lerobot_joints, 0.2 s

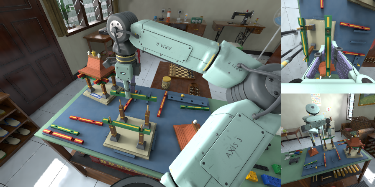R joints 61 114 -66 113 -58 101 -14, 610 23 245, 0 0 -100, 96 -27 0, 15. Torso joints 609. Base. Camera 240 -5 567, 75 -4 -66, -6 -100 0
{"j1.pos": 60.9, "j2.pos": 113.6, "j3.pos": -65.8, "j4.pos": 113.2, "j5.pos": -58.2, "j6.pos": 100.6, "j7.pos": -13.7, "grip.pos": 13, "t1.pos": 609.3, "forward.pos": 0.0, "left.pos": 0.0, "turn_left.pos": 0.0}

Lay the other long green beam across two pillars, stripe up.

{"j1.pos": 61.8, "j2.pos": 112.6, "j3.pos": -66.8, "j4.pos": 115.6, "j5.pos": -59.2, "j6.pos": 99.2, "j7.pos": -10.7, "grip.pos": 0, "t1.pos": 609.8, "forward.pos": 0.0, "left.pos": 0.1, "turn_left.pos": 0.0}
